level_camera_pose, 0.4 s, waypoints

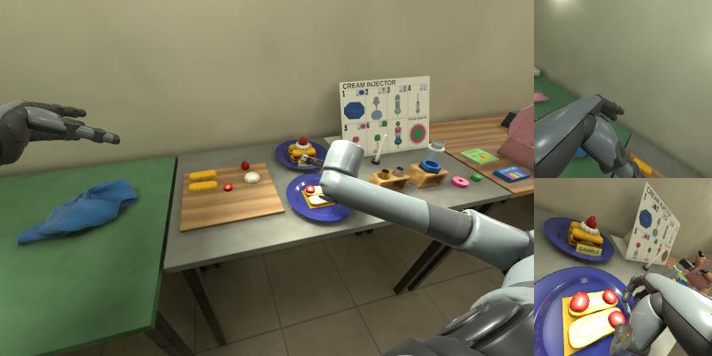R 211 455 493, -1 100 4, 57 -3 82, 22, tips 17 20 107, 26 73 109, 6 44 75, -13 41 66. L -309 171 351, 45 52 73, 83 5 -55, 96, tips 17 13 122, 29 -106 123, 6 -107 125, -18 -107 121. Base. Head -23 39. Camera 503, 0 63 78, 100 0 0
R553614373499600504557497582022t500500500i500500500m500500500r500500500 L423543338545552573583505445096t500500500i500500500m500500500r500500500 B500500500 E500500

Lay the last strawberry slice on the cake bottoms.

R540606376490597520541486590025t500498500i500502500m500500499
